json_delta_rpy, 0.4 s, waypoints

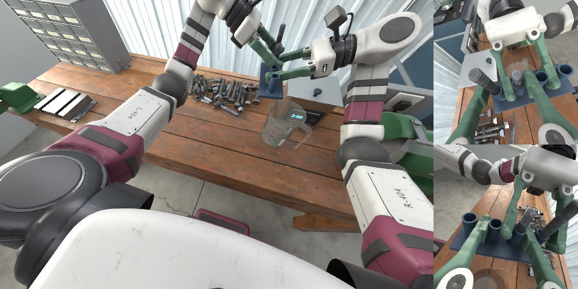R 501 -9 280, -10 91 -40, 99 10 -1, 53. L 540 -10 293, 2 -82 -57, -100 -3 1, 61. Camera 116 20 505, 48 15 -86, 30 -95 0

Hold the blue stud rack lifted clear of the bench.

{"right": {"position": {"x": -1.5, "y": -0.2, "z": 2.4}, "rotation": {"roll": -0.1, "pitch": -0.2, "yaw": 0.0}, "grip": 0.44}, "left": {"position": {"x": -2.6, "y": 41.1, "z": 20.0}, "rotation": {"roll": 0.0, "pitch": 0.1, "yaw": 0.0}}}
